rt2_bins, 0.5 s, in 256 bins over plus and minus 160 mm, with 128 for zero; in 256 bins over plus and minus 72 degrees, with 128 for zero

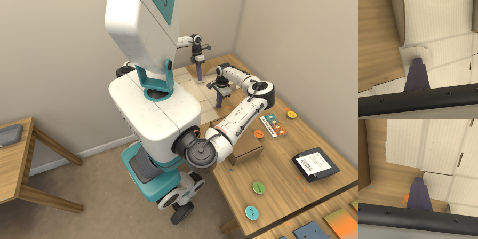R 467 34 13, -2 -5 -100, 30 95 -5, 0. L 550 298 20, -10 -32 -94, -28 -90 34, 0. Base. Camera -114 -381 794, 34 50 -80, 79 -62 -6

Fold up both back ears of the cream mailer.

0 129 133 150 130 127 128 255 128 128 128 128 128 128 255 128 128 128
